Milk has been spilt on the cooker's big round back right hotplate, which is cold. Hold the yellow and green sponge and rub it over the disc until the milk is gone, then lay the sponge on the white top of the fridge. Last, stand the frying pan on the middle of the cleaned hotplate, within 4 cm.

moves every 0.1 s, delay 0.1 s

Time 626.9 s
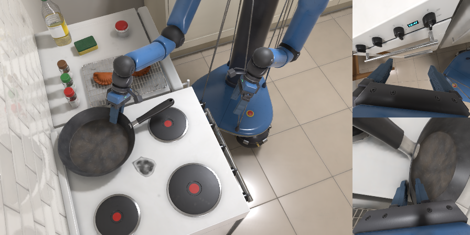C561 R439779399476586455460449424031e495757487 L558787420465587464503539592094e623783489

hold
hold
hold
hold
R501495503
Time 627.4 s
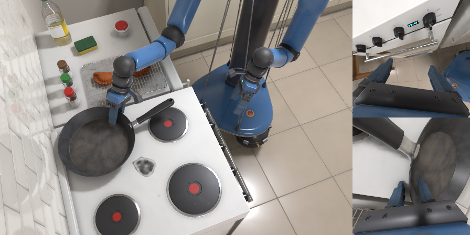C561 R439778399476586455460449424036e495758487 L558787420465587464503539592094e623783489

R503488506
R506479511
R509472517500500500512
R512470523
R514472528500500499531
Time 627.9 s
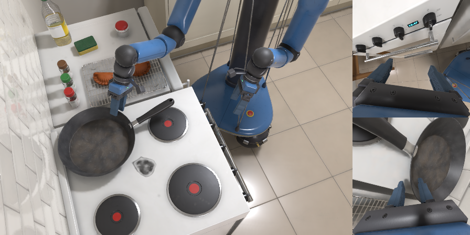C561 R442768405476586455460449424036e495759488 L558787420465587464503539592094e623783489

R516475532
R517480533500500500534
R513486526
R509492517
R504496508
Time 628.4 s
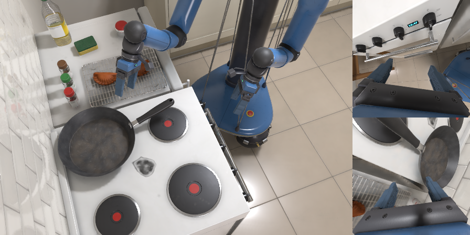C561 R450757421476586454460448424075e498764494 L558787421465587464503539592094e623783489

R501499503
hold
R500500500
hold
hold
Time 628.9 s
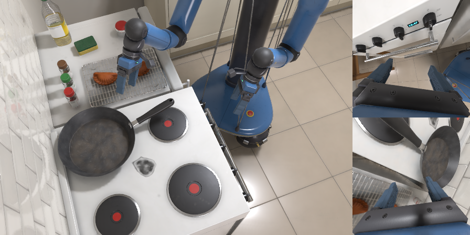C561 R451757422476586455460449424075e498764494 L558787420465587464503539592094e623783489

hold
hold
hold
hold
hold
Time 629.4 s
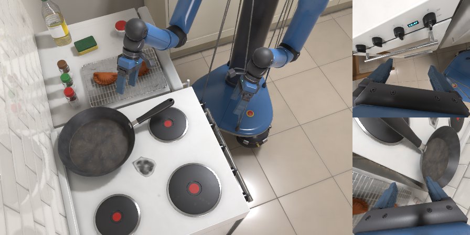C561 R451757422476586455460449424075e498764494 L558787420465587464503539592094e623783489

hold
hold
hold
hold
hold
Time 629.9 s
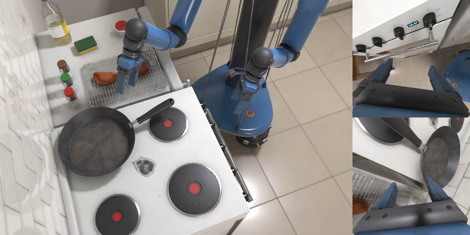C561 R451757422476586455460449424075e498764494 L558787420465587464503539592094e623783489

done
